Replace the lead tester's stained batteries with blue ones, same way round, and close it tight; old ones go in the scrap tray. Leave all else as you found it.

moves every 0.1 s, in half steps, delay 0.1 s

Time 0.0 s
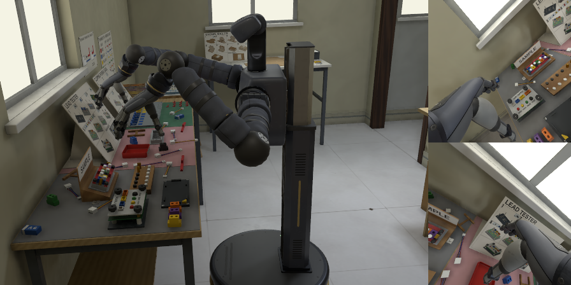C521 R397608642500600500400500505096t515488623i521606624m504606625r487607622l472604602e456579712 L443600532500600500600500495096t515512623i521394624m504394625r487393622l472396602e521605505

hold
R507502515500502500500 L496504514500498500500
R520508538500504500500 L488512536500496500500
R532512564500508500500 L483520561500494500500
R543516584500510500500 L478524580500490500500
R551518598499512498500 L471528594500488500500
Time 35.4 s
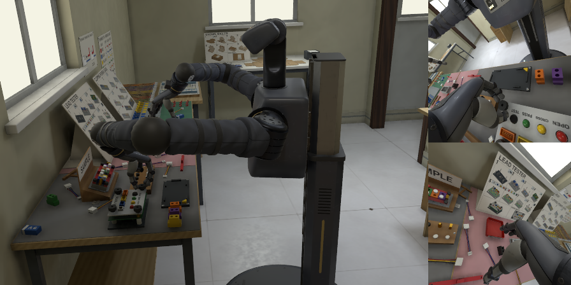C521 R444626644500600499408500540096t515488623i521606624m504606625r487607622l472604602e510592701 L435651554499600500421499438027t516474625i524433625m507432625r490458560l478460553e460584478

L500500500499612498500r500499503e466492595
L500500500497612500500r500499503l501500504
L501500502498610501500r500500502l500500502
L500500500498610501500e489488563
L500500500497610503500r500501501e498464561
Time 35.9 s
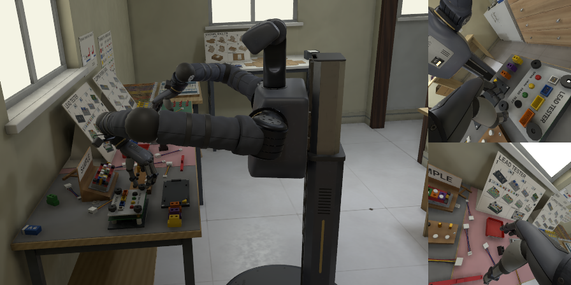C521 R444626644500600499408500540096t515488623i521606624m504606625r487607622l472604602e510592701 L435651554500600501407500537028t515474625i524432625m506431625r490459565l479461559e452584500

L500498500497610503500e507446553
L500496500498610501500
L500498500498610501500e510466512
L500500500498610501500
L500500497497610500500
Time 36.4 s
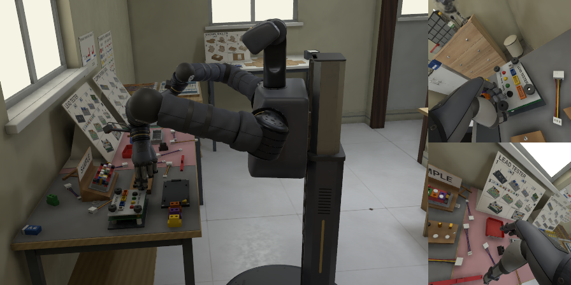C521 R444626644500600499408500540096t515488623i521606624m504606625r487607622l472604602e510592701 L435651554499600500485499599028t515474625i524432625m506431625r490460566l479461559e453574510

L502500499499610498500
L500498500500610500500e518474452
L500498500500608500500e518490436
L502500499500608500500
L500502500500610500500
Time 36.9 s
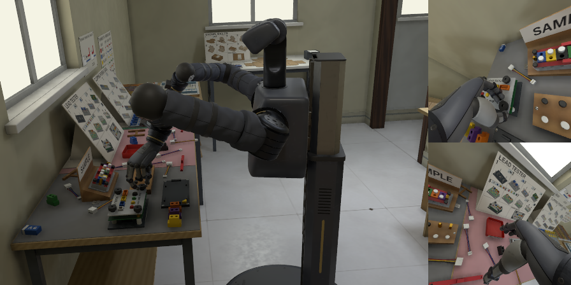C521 R444626644500600499408500540096t515488623i521606624m504606625r487607622l472604602e510592701 L435651554500600500578500562028t515474625i524432625m506431625r490460566l479461559e457569499

L500502500500610500500t500494500i500504500m500505500
L502504499500608500500e546514395
L500502497501590502500t499494500i500504500m500505500
L499500498503546500500t499499499m500502500
Lt499495498m500501499
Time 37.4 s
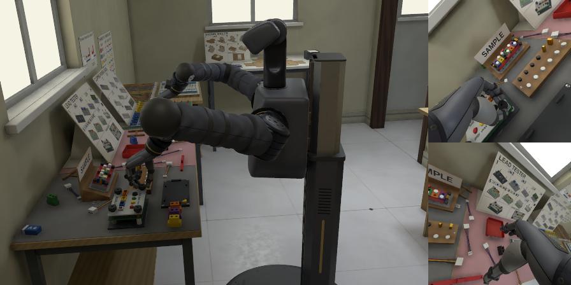C521 R444626644500600499408500540096t515488623i521606624m504606625r487607622l472604602e510592701 L435651554499600499598500479020t516470625i524436625m506436625r490460566l479461559e467572474

Lt500490497i499503499m500503498r500500497l500500498
L497500500500498500500t500487496i499504498m500504498l501500497
Li499504499r500500497
Lt500488497r500500497l501499498
L497500500500482500500l500500498
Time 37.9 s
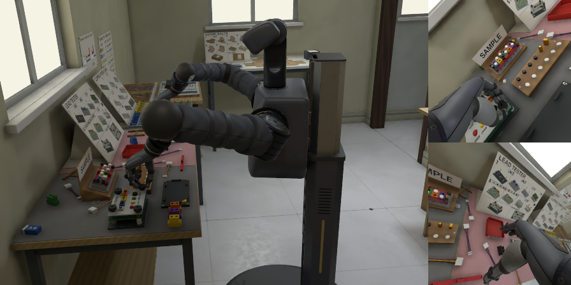C521 R444626644500600499408500540096t515488623i521606624m504606625r487607622l472604602e510592701 L435651554500600500597500474018t516469624i523437625m506437625r490460563l479460557e468573472

L497500500500440500500r500500497l500500498e470486555
L497500500500404500500r500500497l500500498
L497500500500390500500e456488604
L497500497500386500500r500499498l500499498
L497500497498386501500
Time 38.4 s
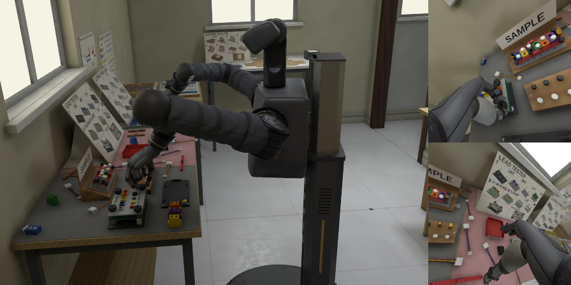C521 R444626644500600499408500540096t515488623i521606624m504606625r487607622l472604602e510592701 L435651554500600501590500543018t515469624i523437625m506436625r490460559l479460553e460570488

L499500496497388500500e475512580
L499500496499388498500t502488497r500499499l500499499e482510566
L500500497499388498500e491498559
L500500497500388500500
L500500497500388500500r499499499l500500499
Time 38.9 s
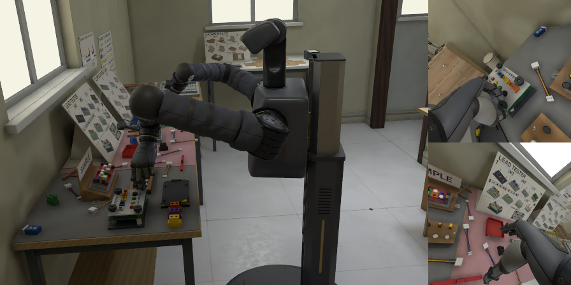C521 R444626644500600499408500540096t515488623i521606624m504606625r487607622l472604602e510592701 L435651554499600500508500600018t515469624i523437625m506436625r490458557l478458552e454572508

L500500497499388498500e491524508
L502500499499388498500
L503500497500388500500
L503502497502388499500
L502500499502388499500
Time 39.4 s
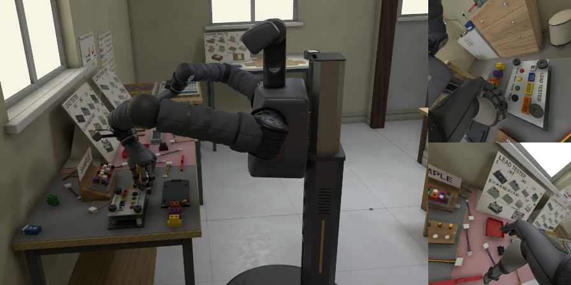C521 R444626644500600499408500540096t515488623i521606624m504606625r487607622l472604602e510592701 L435651554499600500418499557018t515469624i523437625m506436625r490458556l478458551e452578509

L502500499502388499500
L503500500502388499500
L503500500502388499500
L503500500500388500500
L503500500501388502500e544482412
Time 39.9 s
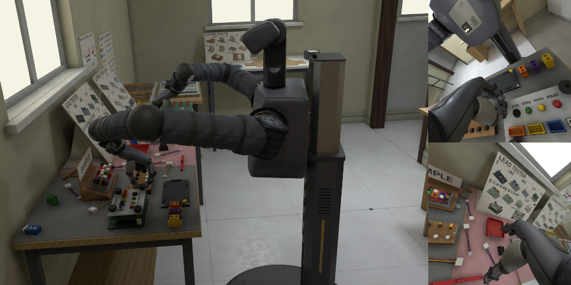C521 R444626644500600499408500540096t515488623i521606624m504606625r487607622l472604602e510592701 L435651553500600499409499458017t515469624i523437625m506436625r490458556l478458551e456580491

L501500502503388500500
L500502500503388500500e552488421
L500502500503390500500e554482433
L501498502503408500500
L500490503503450500500e524474485
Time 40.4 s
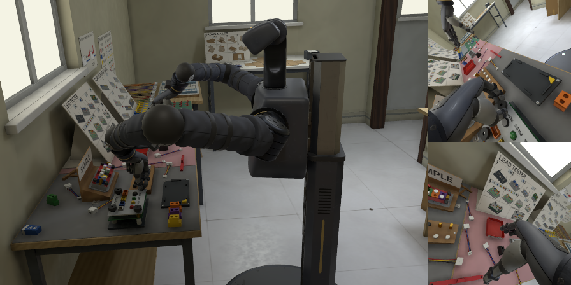C521 R444626643500600499408500540096t515488623i521606624m504606625r487607622l472604602e510592701 L435651553500600500490499400017t516469624i523437625m506436625r490458556l478458551e469575470

L498486501e509494492
Le502502496
hold
hold
hold
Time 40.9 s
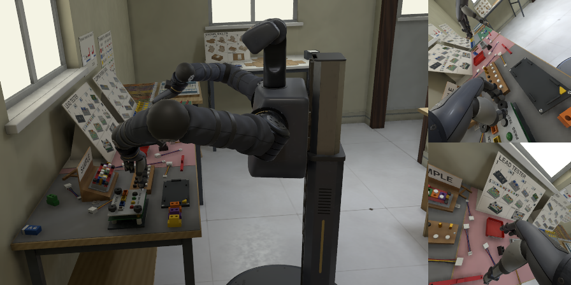C521 R444626644500600499408500540096t515488623i521606624m504606625r487607622l472604602e510592701 L435650554500600500504500400018t516469624i523437625m506436625r490458556l478458551e472572467

L497478500500508500500e501510494
L495458497500520500500e498522491
L486470489497548500500
L475490482497576500500
L468500480499596498500
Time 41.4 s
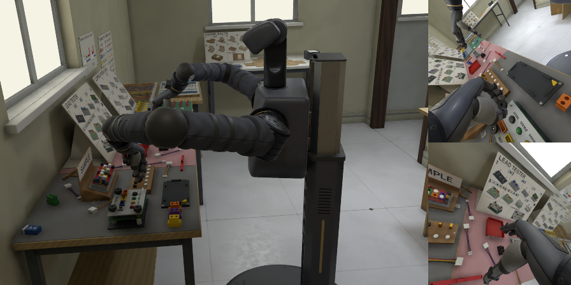C521 R444626644500600499408500540096t515488623i521606624m504606625r487607622l472604602e510592701 L433644552499600499477499403017t516468624i523436625m506436625r490458556l478458551e471576467

L467502478502604499500
L467500475500606500500
L467500475499606498500e452506596
L467500478497608500500e460498600
L467500478497608500500e468502593
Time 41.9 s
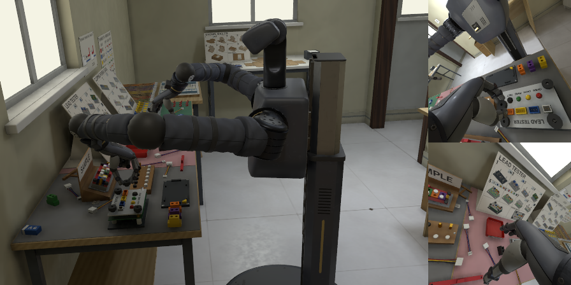C521 R444626644500600500408500540096t515488623i521606624m504606625r487607622l472604602e510592701 L423644545500600501406500465017t516468624i523436625m506436625r490458556l478458551e457583486

L467500475497606500500e478502577
L467500475497606503500e488488564
L467500475497608503500e497466557
L467500475497608503500e504462536
L466498474497606503500e508468509
